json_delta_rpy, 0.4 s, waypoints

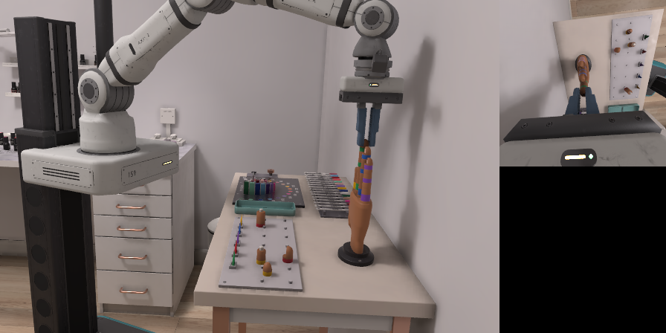R 748 -41 236, 0 0 -100, -93 -36 0, 10. Base. Camera 872 -884 361, -39 89 -22, 91 41 3

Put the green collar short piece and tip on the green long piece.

{"arm": {"position": {"x": 0.1, "y": 0.0, "z": -21.0}, "rotation": {"roll": 0.0, "pitch": 0.3, "yaw": 0.0}, "grip": 0.00}, "base": {"forward": 0.1, "left": 0.0, "turn_left": 0.0}}
